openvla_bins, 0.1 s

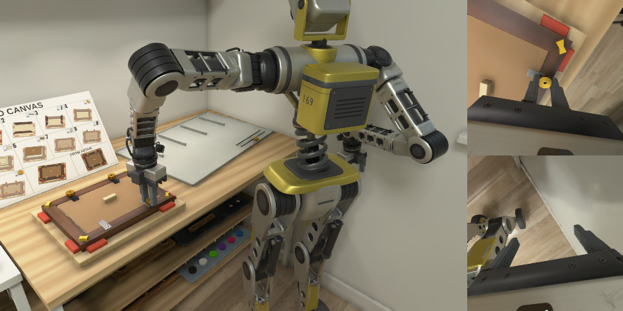R 475 77 1303, 16 85 51, 87 -37 34, 110. L -252 132 966, -3 89 46, 86 26 -43, 22. Base. Camera 637, 4 -89 -46

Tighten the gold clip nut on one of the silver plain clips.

128 128 128 128 128 128 255 128 128 128 127 156 143 1 128 128 128
